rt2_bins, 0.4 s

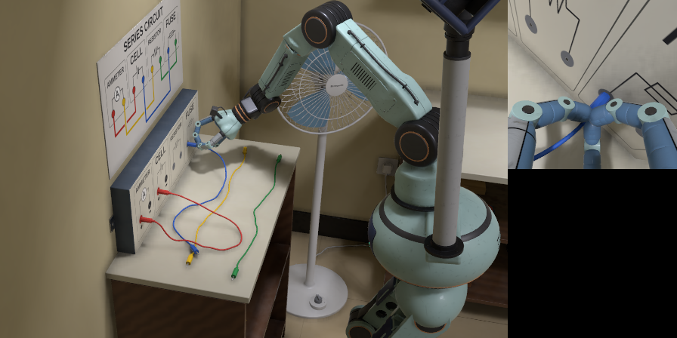R 624 -166 77, 75 32 -58, 36 -93 -5, 0, tips 0 -10 133, 4 3 131, -9 5 133. Base. Camera 86 1525 1122, 18 -82 -54, -97 -22 2

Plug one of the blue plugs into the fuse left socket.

0 123 128 128 128 128 128 227 128 109 138 149 140 140 108 140 140 128 128 128
